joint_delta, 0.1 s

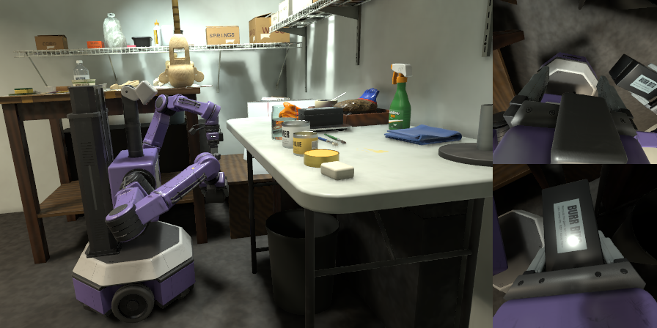R joints 121 96 79 136 104 82 -58, 364 -205 503, 18 68 -71, 97 -25 0, 74. L joints 159 10 56 95 7 -98 87, 380 0 593, 0 0 -100, 0 -100 0, 94. Torso joints 141. Camera 258 -1555 952, 16 96 -24, 98 -18 -4

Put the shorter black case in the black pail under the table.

R510500490500499501500494 L500499499501499503498500 T498
